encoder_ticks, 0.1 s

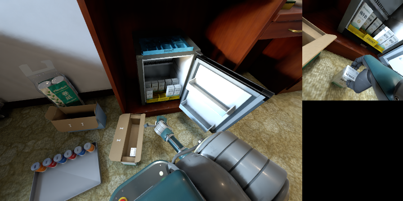R joints -13 14 -2 90 -21 -48 57, 415 -302 117, 6 -4 -100, 78 -62 7, 33, tips 15 24 124, 23 71 125, 6 71 125, -10 40 59, -21 40 54. Torso joints 225. Base. Head -32 52. Camera 115 -42 939, 52 -32 -79, -53 -85 0
1901,2203,2030,3071,1809,1501,2693,33,15,24,124,23,71,125,6,71,125,-10,40,59,-21,40,54,225,0,0,2048,1684,2639

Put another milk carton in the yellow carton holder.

1900,2204,2030,3074,1809,1499,2692,18,18,60,110,21,51,119,5,52,118,-10,41,57,-21,40,53,225,0,0,2048,1685,2639
